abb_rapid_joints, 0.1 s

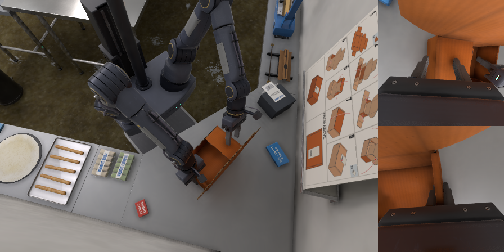R joints -32 37 -27 103 -13 26 15, 537 -133 27, 36 3 -93, 7 -100 0, 10. L joints -23 24 -11 106 -1 28 18, 516 83 98, 39 -32 -86, 6 -93 37, 54. Torso joints 406. Base. Camera 649 -256 948, -32 26 -91, 66 75 -2
T_ROB_R: MoveAbsJ [-32.4,36.9,-27.1,102.6,-12.7,26.2,15.3], vmax, fine, tool0;
T_ROB_R: g_MoveTo 9.7;
T_ROB_L: MoveAbsJ [-23.1,24.3,-11.5,105.6,-0.8,27.9,18.1], vmax, fine, tool0;
T_ROB_L: g_MoveTo 54.0;
Set_torso [405.7];
Set_base [0.0,0.0,0.0];

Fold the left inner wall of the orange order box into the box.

T_ROB_R: MoveAbsJ [-32.8,37.0,-27.4,103.0,-12.8,25.3,15.8], vmax, fine, tool0;
T_ROB_R: g_MoveTo 8.8;
T_ROB_L: MoveAbsJ [-25.4,26.3,-12.4,105.7,-2.0,26.1,20.1], vmax, fine, tool0;
T_ROB_L: g_MoveTo 54.2;
Set_base [0.1,0.2,0.0];
